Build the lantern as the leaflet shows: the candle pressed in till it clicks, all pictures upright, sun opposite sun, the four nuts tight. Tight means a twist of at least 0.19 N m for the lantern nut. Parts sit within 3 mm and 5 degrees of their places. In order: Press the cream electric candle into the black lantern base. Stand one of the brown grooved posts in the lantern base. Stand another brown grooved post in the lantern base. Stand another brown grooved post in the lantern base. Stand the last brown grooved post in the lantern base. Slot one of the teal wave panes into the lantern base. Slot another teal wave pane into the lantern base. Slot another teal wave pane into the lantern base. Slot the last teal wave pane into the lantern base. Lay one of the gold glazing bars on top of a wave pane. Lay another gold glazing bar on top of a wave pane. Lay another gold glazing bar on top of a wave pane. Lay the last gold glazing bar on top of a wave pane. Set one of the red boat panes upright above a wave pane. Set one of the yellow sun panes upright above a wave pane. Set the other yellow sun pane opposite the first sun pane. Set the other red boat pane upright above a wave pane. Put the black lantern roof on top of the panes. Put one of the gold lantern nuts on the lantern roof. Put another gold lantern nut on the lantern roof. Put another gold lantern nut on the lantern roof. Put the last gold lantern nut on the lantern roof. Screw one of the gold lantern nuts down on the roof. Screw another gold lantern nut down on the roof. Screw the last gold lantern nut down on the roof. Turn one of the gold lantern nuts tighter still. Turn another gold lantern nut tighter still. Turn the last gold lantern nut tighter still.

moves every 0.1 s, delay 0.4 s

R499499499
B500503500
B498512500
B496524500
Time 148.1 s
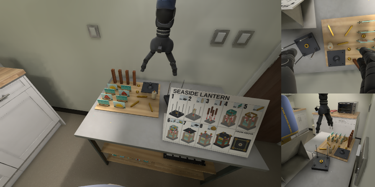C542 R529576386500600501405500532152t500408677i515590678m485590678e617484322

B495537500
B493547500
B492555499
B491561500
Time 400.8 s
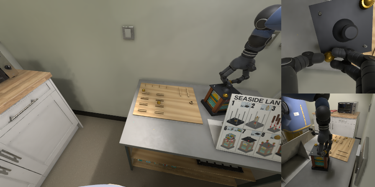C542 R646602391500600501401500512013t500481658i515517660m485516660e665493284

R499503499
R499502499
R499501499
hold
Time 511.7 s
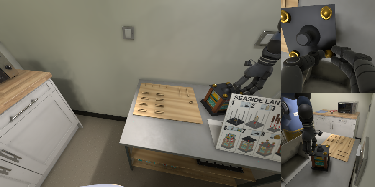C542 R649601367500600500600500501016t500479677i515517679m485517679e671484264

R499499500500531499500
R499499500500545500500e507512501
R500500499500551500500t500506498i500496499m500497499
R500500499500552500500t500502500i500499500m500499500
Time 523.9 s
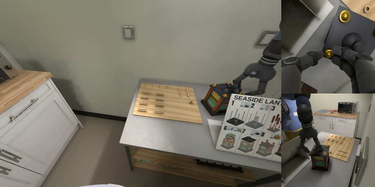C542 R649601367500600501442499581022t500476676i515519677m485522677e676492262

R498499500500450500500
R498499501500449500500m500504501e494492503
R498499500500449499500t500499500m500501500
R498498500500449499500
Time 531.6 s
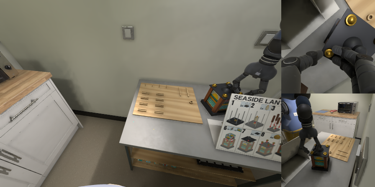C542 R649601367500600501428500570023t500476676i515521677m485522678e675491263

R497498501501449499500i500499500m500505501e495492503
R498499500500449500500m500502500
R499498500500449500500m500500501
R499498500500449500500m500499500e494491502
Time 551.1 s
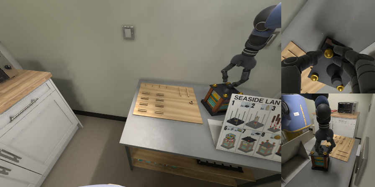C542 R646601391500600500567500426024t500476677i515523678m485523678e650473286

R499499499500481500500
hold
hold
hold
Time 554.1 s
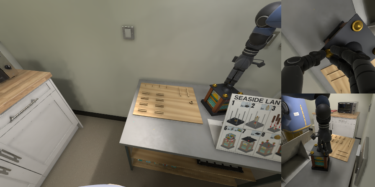C542 R646600391500600501421501439008t500483676i515514677m485515677e666495284

R498501499500551500500
R498501499500552500500e504513503
R498501499500552500500
R497500499500550500500
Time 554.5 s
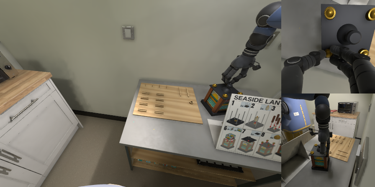C542 R646601391500600502402500518008t500483676i515514677m485514677e668500284

R498501499500549500500e502511504
R498501499500549500500e499502503
R497500499500547500500
R497500500500546500500e498499502
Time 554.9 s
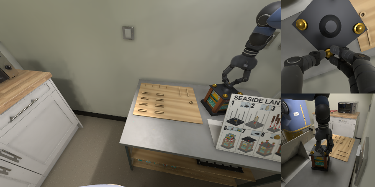C542 R646601391501600501439500579008t500483676i515513677m485514677e670504284

R498501500500546500500e497496501
R497500500501546500500t500504499i500499500
R498501500501537500500
R499501500500520500500
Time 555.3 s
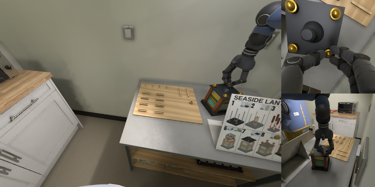C542 R646601390501600501493499600008t500483676i515514677m485514677e670504285

Re499501503
R498501500500501500500
hold
hold
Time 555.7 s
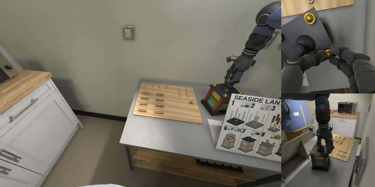C542 R646601391501600501543499590008t500483676i515513677m485514677e670504285

R499500500t500502499e498498501
R498499500500497500500t500501500i500499500m500499500e495492501
R499499500500481500500t500499500i500501500m500501500e493486500
R499499499500464500500t500497500i500503500m500503500
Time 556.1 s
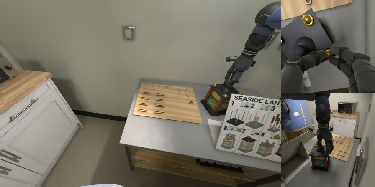C542 R646601390500600501543499590008t500483676i515513677m485514677e670504285

R500499499501454500500t500496500i500505500m500505500e496490500
R500499499501450500500t500495500i500506500m500506500
R500498499500449500500t500495500i500506501m500507501
R499499500500449499500t500497500m500504501e493491503
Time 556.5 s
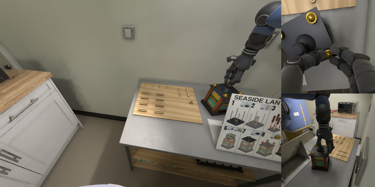C542 R646600390500600500518500598011t500481676i515514677m485515677e667498285

R499498500500449499500
R498497500500452500500e493490502
R499498499500455500500t500501500i500501500
R500498500500455500500
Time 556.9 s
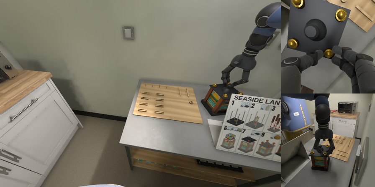C542 R646601390501600501448500585023t500476676i515521678m485522678e665494284

R499499500500453500500
R499499500500451500500
R498498500500449500500
R498498500500449500500
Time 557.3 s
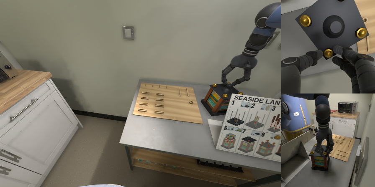C542 R646600391500600501406500534023t500476676i515522678m485522678e663489284

R498498500500449500500e491489503
R499498500501449500500
R499499498501449500500e489487502
R499499498501448500500i500503500
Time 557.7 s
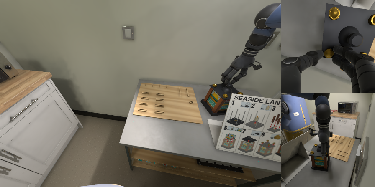C542 R646601391500600501407500462023t500476676i515522678m485522678e660486284

R498498500500448500500i500501500
R497498500500449500500
R497499499501450500500m500504501
R498498499501451500500
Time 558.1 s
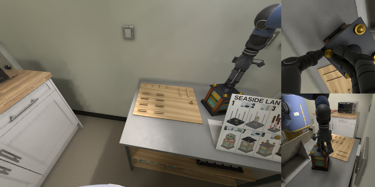C542 R646600391500600501458501409022t500476676i515522678m485520677e655479285

R499498498500451500500m500501500e495497504
R498498499500451500500e500502504
R498499499501451500500e502504502
R498499499501451500500e501504502
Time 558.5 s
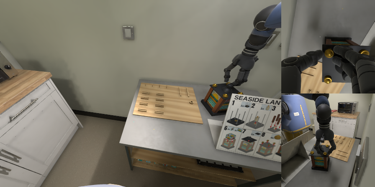C542 R646600391500600501529501404024t500476676i515523678m485523678e650473286

R498499498500451500500e501504503
R498498499500451499500e501504504
R498499499500462499500
R499500499500481500500
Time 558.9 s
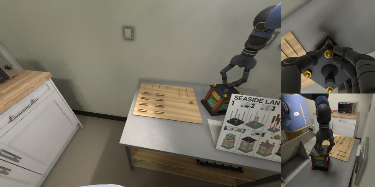C542 R646601391500600501585500447024t500476676i515523678m485523678e650473286

hold
hold
hold
Rt500504500i500496500m500495500
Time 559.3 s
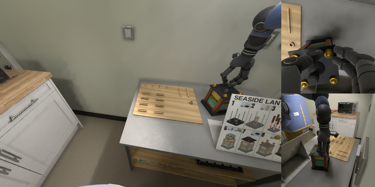C542 R645601391501600500600499496024t500476676i515523678m485523678e650473286

hold
Rt500504500i500496500m500495500
Rt500499500i500496500m500495500
Ri500496500m500499500
Ri500496500
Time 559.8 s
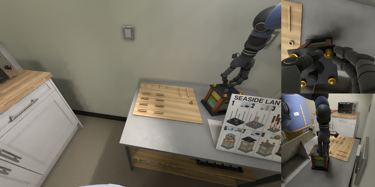C542 R645601391500600500600500496020t500478676i515521678m485521678e650473286

Ri500495500
Rt500503499i500498499m500496499
Rt500507498i500496498m500494498
Rt500508497i500495497m500493497
R498498500500511500500t500505498i500496498m500495498e510514502
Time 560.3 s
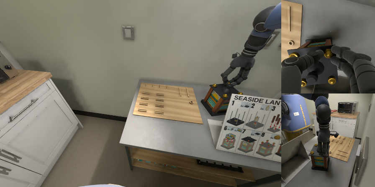C542 R646601391500600500600500496015t500479676i515516678m485517678e650473286

R498498500500532500500t500505499m500495499
R500500500500548500500t500502500i500497499
R499500500500553500500t500500501i500499500m500497499
R499500500500554500500i500500501
R499500500500553500500
R499501500500552500500e509518503
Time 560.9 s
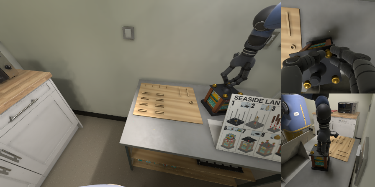C542 R645601391500600501595500468009t500483675i515513676m485515677e655478285

R499500499500552500500
R499500499500552500500
R499501499500552500500t500502499i500499500m500495499
R499501499500551500500e507515503
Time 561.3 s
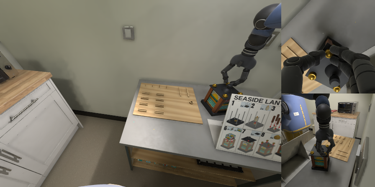C542 R646601392500600501546501411009t500482676i515513677m485515677e660485285

R499501499499551500500
R499500499500552500500
R499501499500552500500e508516502
R499501499500552500500
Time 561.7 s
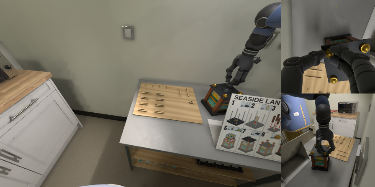C542 R646600391500600501474501404008t500483675i515513677m485514677e664491284

R499500499500552500500
R499501499500552500500e505514502
R499501499500552500500m500498500
R499501499500551500500
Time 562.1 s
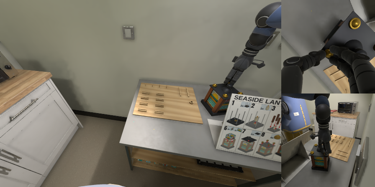C542 R646601391500600501416501447008t500483675i515513677m485513677e667496284

R499501499500551500500e504513503
R499501499500552500500
R498501499500551500500
R498501499500550500500e503511503
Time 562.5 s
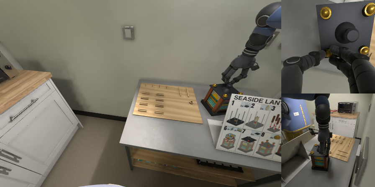C542 R646601391500600501402500518007t500482675i515512677m485513677e669501284

R498501499500549500500e500503502
R498500499500547500500
R498500499500546500500e498499502
R498501499500546500500e497495502
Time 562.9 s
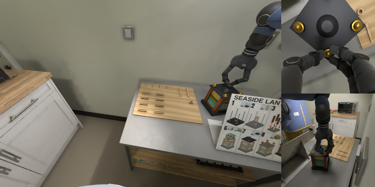C542 R646601391500600501438499579008t500482675i515512677m485512677e670505285

R497500499500546500500
R498501499500538500500
R499501499500520500500e501506502
R498501499500506500500
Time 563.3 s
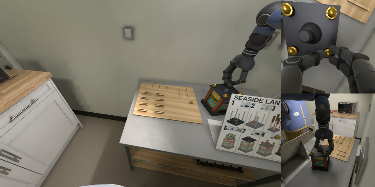C542 R646601391500600501502499600008t500482675i515512677m485512678e669503285

hold
hold
R499500500e499500501
R498499499500497500500t500501500m500499500e495492502
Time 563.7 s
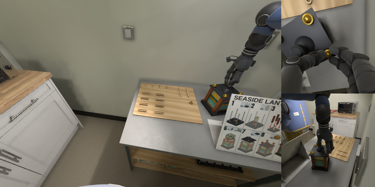C542 R646601391501600501543499590007t500483675i515512677m485513678e670504285

R498499499500481500500t500499500i500501500m500501500e493485500
R499499499500464500500t500497500i500503500m500503500
R500498499500454500500t500495500i500504500m500505500e495490500
R500499499500451500500t500495500i500505500m500505500
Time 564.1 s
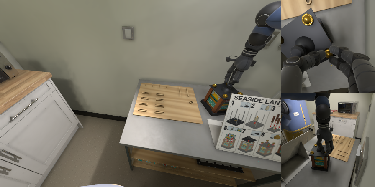C542 R646600391500600501541499591007t500482675i515512677m485513678e669502285

R500498499500449500500m500504500e495490500
R499499499500449500500i500505500m500505500
R499498499500450500500t500500501i500505501
R499498500500452500500e494491502
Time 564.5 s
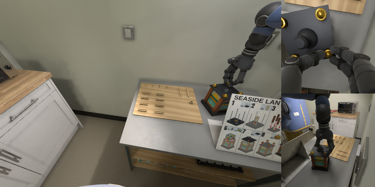C542 R646600391500600501492499600014t500479675i515515677m485516678e667496284

R500498500500454500500t500500501
R499498500500455500500
R499498500501453500500i500501500
R499499500501451500500
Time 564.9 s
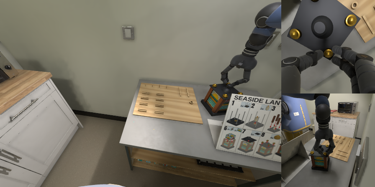C542 R646601391500600501422500562022t500477676i515521678m485522678e664492284

R499498500500449500500m500501500
R498498500500449499500
R498498500500449500500e490489503
R498499499500449500500
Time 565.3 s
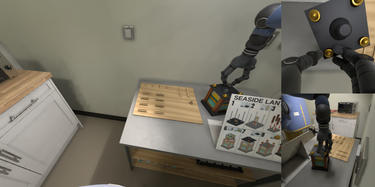C542 R646601391500600501400500508023t500476676i515522678m485522678e662488284

R498499498500449500500i500503501
R498498499501448500500e488487503
R499498500501448500500
R498498499501449500500m500502501
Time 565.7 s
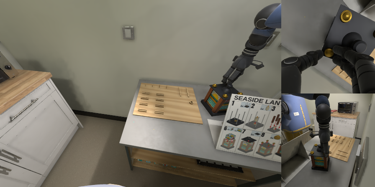C542 R646601391500600500421500438022t500476676i515520677m485523678e658483285

R498499499501450500500m500503501
R498498499501451500500
R498498499500451500500e495497504
R498498499500451500500e500503504
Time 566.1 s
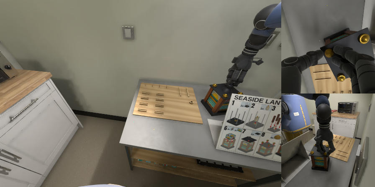C542 R646600391500600500484500401023t500476676i515523678m485520677e653476285

R498498499500451500500e501504503
R498499499500451500500e500503503
R498499499500451500500e500503503
R498500499501451500500e502504503
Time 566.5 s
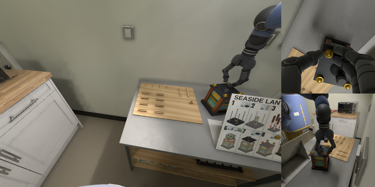C542 R646601391500600500561500421024t500476676i515523678m485523678e650473286

R498500498500462500500e502505502
R499500499500481500500
R499499499
hold
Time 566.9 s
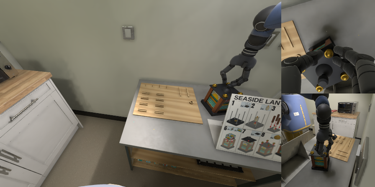C542 R645601391500600500598500480024t500476676i515523678m485523678e650473286

hold
hold
Rt500504500i500496500m500496500
Rt500505500i500495500m500495500
